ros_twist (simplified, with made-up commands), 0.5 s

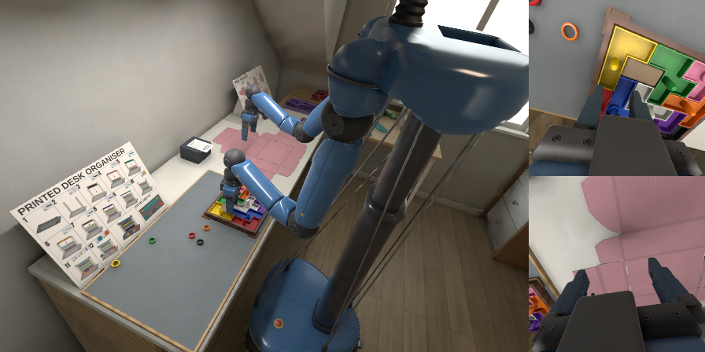R 551 -351 139, 0 0 -100, 0 -100 0, 94. L 398 107 85, -1 0 -100, 18 -98 0, 42. Base. Camera 51 830 869, 24 -75 -61, -91 -39 12

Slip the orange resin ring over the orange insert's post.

right_twist: {linear: {x: 0.000, y: 0.000, z: 0.000}, angular: {x: 0.00, y: 0.00, z: 0.00}}
right_gripper: {position: 0.094}
left_twist: {linear: {x: 0.094, y: 0.175, z: -0.014}, angular: {x: 0.00, y: 0.00, z: 0.00}}
left_gripper: {position: 0.042}
cmd_vel: {linear: {x: 0.000, y: 0.000}, angular: {z: 0.000}}
